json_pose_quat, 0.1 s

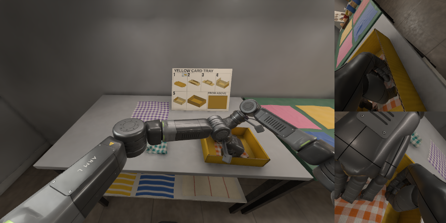R 509 -260 858, 0 -3 -100, -10 99 -3, 0, tips 15 46 121, 17 59 125, 4 54 124, -13 52 121, -28 54 109. L 419 -275 860, 15 -1 -99, 5 100 0, 18, tips 15 -31 124, 21 -63 126, 4 -63 125, -13 -64 122, -28 -65 109. Base. Head 2 34. Camera 117 1 1356, 78 3 -62, 4 -100 0
{"right": {"position": [0.509, -0.260, 0.858], "rotation": [0.000, -0.049, 0.999, -0.013], "gripper": 0.000, "thumb": [0.015, 0.046, 0.121], "index": [0.017, 0.059, 0.125], "middle": [0.004, 0.054, 0.124], "ring": [-0.013, 0.052, 0.121], "little": [-0.028, 0.054, 0.109]}, "left": {"position": [0.419, -0.275, 0.860], "rotation": [0.077, 0.024, 0.997, -0.004], "gripper": 0.018, "thumb": [0.015, -0.031, 0.124], "index": [0.021, -0.063, 0.126], "middle": [0.004, -0.063, 0.125], "ring": [-0.013, -0.064, 0.122], "little": [-0.028, -0.065, 0.109]}, "base": [0.000, 0.000, 0.000], "head": [0.036, 0.594]}

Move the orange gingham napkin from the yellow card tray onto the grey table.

{"right": {"position": [0.509, -0.261, 0.854], "rotation": [-0.002, -0.049, 0.999, -0.014], "thumb": [0.020, 0.072, 0.106], "index": [0.019, 0.038, 0.117], "middle": [0.005, 0.046, 0.121]}, "left": {"rotation": [0.077, 0.024, 0.997, -0.002], "gripper": 0.026, "thumb": [0.015, -0.025, 0.124], "index": [0.022, -0.071, 0.126], "middle": [0.004, -0.069, 0.125], "ring": [-0.013, -0.070, 0.122], "little": [-0.028, -0.071, 0.109]}, "head": [0.034, 0.594]}
